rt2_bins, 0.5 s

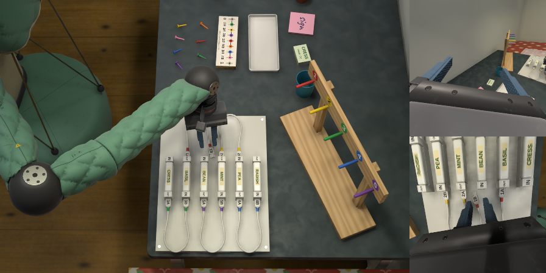R 751 -331 58, 11 -35 -93, -95 -32 0, 25. L 813 212 326, 81 -58 -8, -57 -74 -35, 110. Camera 921 -1087 1702, -10 42 -90, 98 17 -3

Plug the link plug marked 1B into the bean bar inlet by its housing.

0 132 128 120 129 129 130 198 127 128 129 128 128 128 0
